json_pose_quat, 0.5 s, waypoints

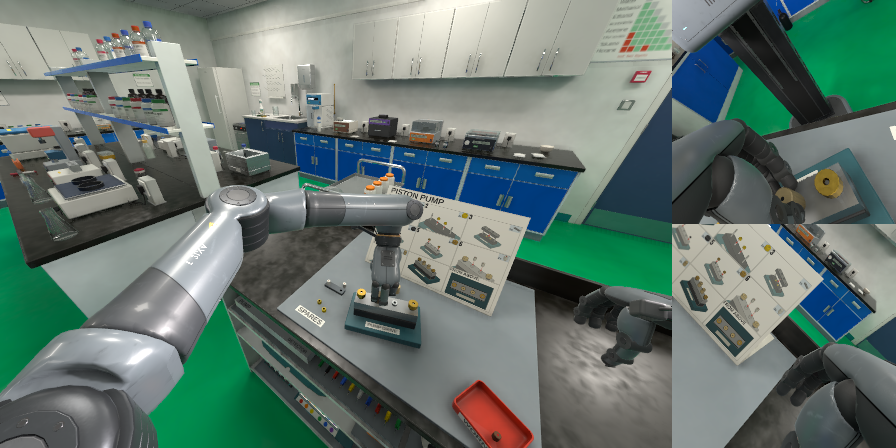R 515 -281 225, 0 0 -100, 100 0 0, 57, tips 17 10 124, 27 83 125, 6 84 125, -16 84 121. L 556 101 115, 9 2 -100, 95 30 9, 13, tips 19 -31 124, 25 -60 124, 6 -61 124, -13 -40 59. Base. Camera 133 36 583, 78 34 -52, 40 -92 0
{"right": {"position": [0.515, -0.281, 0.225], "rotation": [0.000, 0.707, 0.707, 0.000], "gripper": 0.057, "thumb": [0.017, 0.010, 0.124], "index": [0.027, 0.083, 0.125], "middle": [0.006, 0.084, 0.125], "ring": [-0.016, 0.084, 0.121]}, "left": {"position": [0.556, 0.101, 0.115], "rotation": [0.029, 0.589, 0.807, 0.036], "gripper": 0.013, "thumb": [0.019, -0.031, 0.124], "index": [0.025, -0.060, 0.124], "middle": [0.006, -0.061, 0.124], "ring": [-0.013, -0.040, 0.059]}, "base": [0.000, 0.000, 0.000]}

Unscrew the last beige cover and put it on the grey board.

{"right": {"index": [0.027, 0.084, 0.125], "middle": [0.006, 0.083, 0.125]}, "left": {"position": [0.555, 0.098, 0.115], "rotation": [0.017, 0.243, 0.969, 0.042], "gripper": 0.000, "thumb": [0.021, -0.053, 0.116], "index": [0.024, -0.051, 0.121], "middle": [0.006, -0.052, 0.120], "ring": [-0.013, -0.042, 0.057]}}
